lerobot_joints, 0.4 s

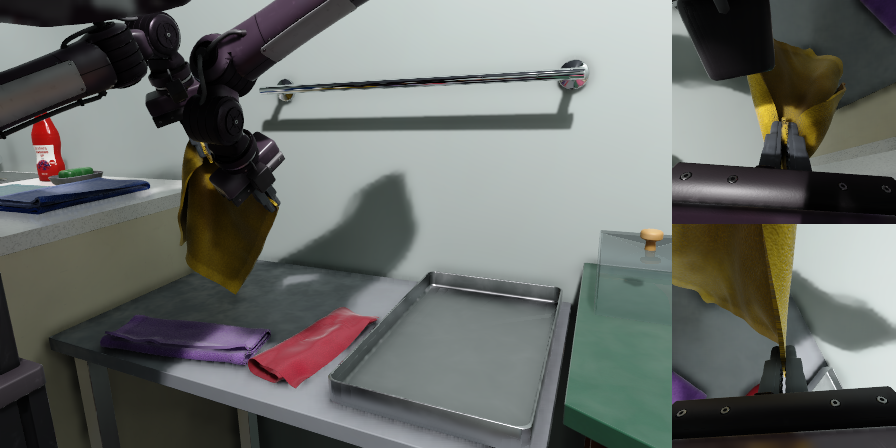R joints 74 3 -116 96 -58 -63 111, 450 53 932, 69 7 -72, 67 -42 61, 3. L joints -11 10 -12 128 8 -89 48, 453 190 1024, 46 1 -89, -57 77 -29, 5. Torso joints 870. Base. Camera -257 -432 1104, 86 44 -25, 44 -90 -4
{"right_j1.pos": 73.7, "right_j2.pos": 3.4, "right_j3.pos": -116.5, "right_j4.pos": 95.7, "right_j5.pos": -57.9, "right_j6.pos": -63.1, "right_j7.pos": 110.8, "right_grip.pos": 3, "left_j1.pos": -11.1, "left_j2.pos": 10.3, "left_j3.pos": -12.1, "left_j4.pos": 128.2, "left_j5.pos": 7.9, "left_j6.pos": -88.7, "left_j7.pos": 47.9, "left_grip.pos": 5, "t1.pos": 869.8, "forward.pos": 0.0, "left.pos": 0.0, "turn_left.pos": 0.0}

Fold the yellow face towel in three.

{"right_j1.pos": 74.4, "right_j2.pos": 1.5, "right_j3.pos": -110.5, "right_j4.pos": 98.0, "right_j5.pos": -80.5, "right_j6.pos": -60.5, "right_j7.pos": 115.6, "right_grip.pos": 4, "left_j1.pos": -13.6, "left_j2.pos": 11.6, "left_j3.pos": -12.0, "left_j4.pos": 130.5, "left_j5.pos": 5.2, "left_j6.pos": -86.8, "left_j7.pos": 43.7, "left_grip.pos": 4, "t1.pos": 870.0, "forward.pos": 0.1, "left.pos": 0.0, "turn_left.pos": 0.0}
